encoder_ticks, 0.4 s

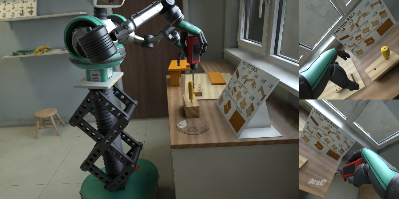R joints 92 64 -68 121 71 -84 51, 476 -199 1126, 0 1 -100, 100 8 0, 33, tips -4 21 122, 20 65 124, 6 72 125, -12 78 122, -27 68 109. L joints 51 57 -47 130 44 -85 54, 454 167 1002, 1 1 -100, -100 8 -1, 88, tips 15 5 124, 24 -98 125, 6 -98 125, -10 -40 66, -21 -39 60. Torso joints 293. Base. Camera 458 -1135 1291, -18 92 -36, 98 15 -9
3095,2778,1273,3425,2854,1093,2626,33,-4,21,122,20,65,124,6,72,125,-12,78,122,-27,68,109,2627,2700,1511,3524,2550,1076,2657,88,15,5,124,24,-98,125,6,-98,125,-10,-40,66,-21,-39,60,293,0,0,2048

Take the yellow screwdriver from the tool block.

3097,2774,1273,3425,2853,1089,2627,18,11,70,102,20,43,115,6,57,120,-11,70,121,-27,69,109,2625,2703,1512,3525,2552,1079,2657,88,15,5,125,23,-98,125,6,-99,125,-10,-40,66,-21,-39,60,294,5,-79,2049
